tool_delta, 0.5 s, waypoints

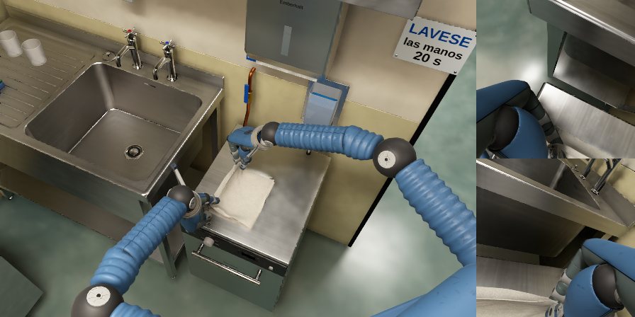R 42 1277 941, 3 100 -5, -60 5 80, 0, tips 27 63 199, 32 87 201, 11 72 101, -19 69 90. L -68 1274 745, 62 57 54, 54 -81 22, 0, tips 26 -60 198, 31 -85 200, 11 -72 101, -19 -69 90. Camera 1335, 2 80 60, 100 -2 0

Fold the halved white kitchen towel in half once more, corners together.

R504510517503499503500t501524491i503474490m500499501r500500500 L506482505504502493501t502479493i503520492m500500500r500499500
